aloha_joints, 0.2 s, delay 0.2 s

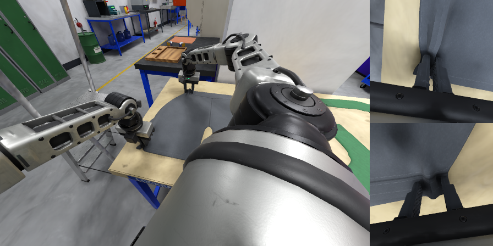R joints 96 71 -120 54 -82 65 -128, 427 -648 17, 7 -16 -98, 94 35 1, 33. L joints 88 -25 -106 59 -86 68 14, 377 -223 16, 6 -14 -99, -94 -34 -1, 7. Torso joints 349. Base. Head -57 46. Camera 83 -67 423, 38 -59 -72, -84 -54 0
[1.537, -0.429, -1.848, 1.030, -1.502, 1.188, 0.241, 0.06, 1.683, 1.247, -2.101, 0.940, -1.424, 1.135, -2.235, 0.30, 0.349, 0.000, 0.000, 0.000, -0.998, 0.800]

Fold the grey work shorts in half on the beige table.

[1.531, -0.433, -1.851, 1.022, -1.500, 1.189, 0.237, 0.07, 1.679, 1.258, -2.104, 0.947, -1.430, 1.130, -2.237, 0.20, 0.348, 0.000, 0.000, 0.000, -0.998, 0.800]
